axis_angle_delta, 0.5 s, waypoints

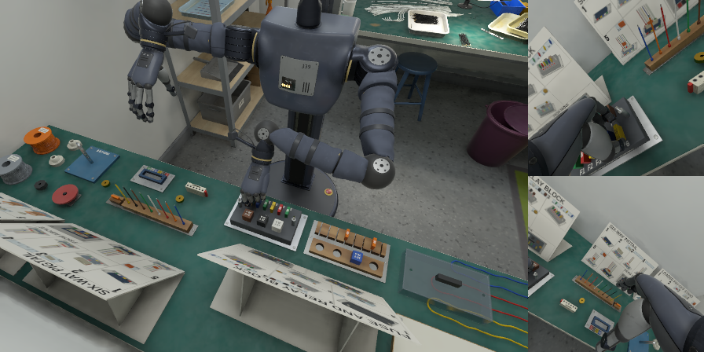R 438 -289 326, 0 0 -100, 100 0 0, 96, tips 15 -12 123, 21 106 124, 4 106 125, -13 107 122, -28 104 102. L 473 -21 59, 0 1 -100, -100 0 0, 12, tips 15 -29 124, 15 -66 125, 7 -45 63, -10 -43 56, -22 -42 51. Base. Camera 905 204 796, -57 -24 -79, -37 93 -2

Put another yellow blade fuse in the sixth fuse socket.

right position: 0.2 0.0 -0.1; rotation: -0.09 1.00 0.00 0.2
left position: 0.0 0.1 -0.9; rotation: 0.42 0.91 0.01 0.4; gripper: 0.0; thumb: 0.5 -3.7 -1.7; index: 0.7 3.7 -1.8; middle: 0.0 0.1 0.0; ring: 0.0 0.0 0.0; little: 0.1 0.1 0.1
base: 0.0 0.0 0.0
